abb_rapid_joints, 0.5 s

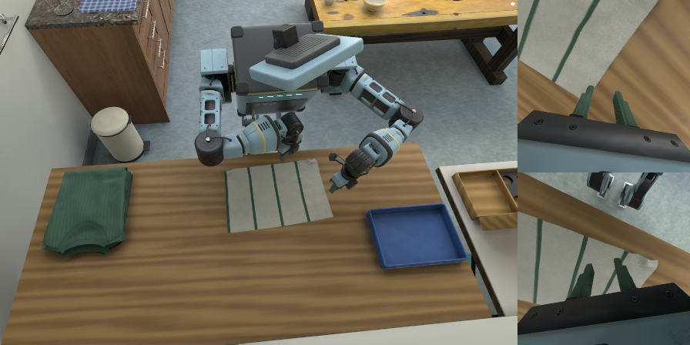R joints 120 10 -91 121 90 -89 75, 326 14 94, 0 -1 -100, -57 82 -1, 37. L joints 109 46 -77 106 89 -90 84, 499 193 91, -2 -14 -99, -42 90 -12, 36. Torso joints 373. Base. Camera 998 -187 1172, -49 6 -87, 11 99 1
T_ROB_R: MoveAbsJ [120.5,10.4,-91.1,120.5,90.3,-89.3,75.3], vmax, fine, tool0;
T_ROB_R: g_MoveTo 37.2;
T_ROB_L: MoveAbsJ [108.7,45.6,-77.0,106.0,89.2,-90.4,84.1], vmax, fine, tool0;
T_ROB_L: g_MoveTo 35.8;
Set_torso [373.0];
Set_base [0.0,0.0,0.0];

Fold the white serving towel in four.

T_ROB_R: MoveAbsJ [118.1,-4.1,-92.8,105.9,88.4,-88.8,94.8], vmax, fine, tool0;
T_ROB_R: g_MoveTo 41.7;
T_ROB_L: MoveAbsJ [110.0,36.1,-80.7,92.3,85.4,-91.1,66.7], vmax, fine, tool0;
T_ROB_L: g_MoveTo 39.8;
Set_torso [373.8];
